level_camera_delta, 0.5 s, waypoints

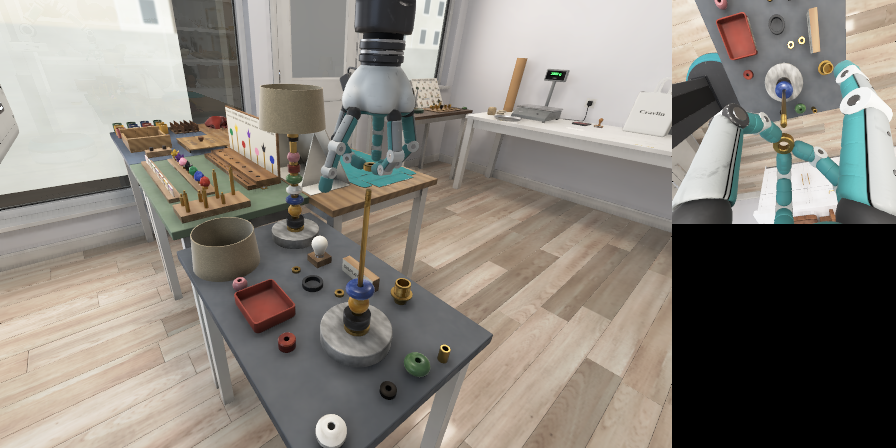R 61 161 476, 0 100 0, 87 0 -50, 19, tips 0 -18 132, 89 -29 145, 11 14 131, -10 14 131, -89 -29 145. Base. Camera 528, 2 48 88, 100 -4 0

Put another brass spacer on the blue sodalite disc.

R501536500500500500486t500504498i500500500m498496498r501498499l500500500
